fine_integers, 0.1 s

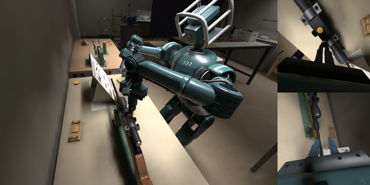R 448 -64 297, 51 51 -69, 81 -2 59, 30. L 467 180 237, 1 0 -100, 64 -77 0, 8. Base. Camera 622 625 629, -31 -77 -55, -94 33 7
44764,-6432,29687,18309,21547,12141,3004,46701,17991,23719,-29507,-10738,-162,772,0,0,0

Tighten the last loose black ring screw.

44765,-6426,29681,18308,21548,12140,3004,46661,18130,23719,-30757,-6396,-163,4,1,11,1
